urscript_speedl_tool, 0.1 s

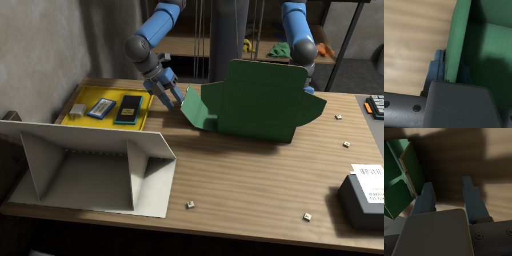R -56 636 765, 50 86 -11, -84 51 18, 40. L 315 660 692, -9 88 -47, -98 0 20, 14. Base. Camera 683, 0 70 71, 100 0 0

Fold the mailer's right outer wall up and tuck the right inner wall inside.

speedl(in_tool([0.000, -0.061, 0.058, -0.09, 0.01, 0.01]), a=5) # right
rq_move(146) # right
speedl(in_tool([0.000, 0.000, 0.000, 0.00, 0.00, 0.00]), a=5) # left
rq_move(225) # left
set_base([0.000, 0.000, 0.00])
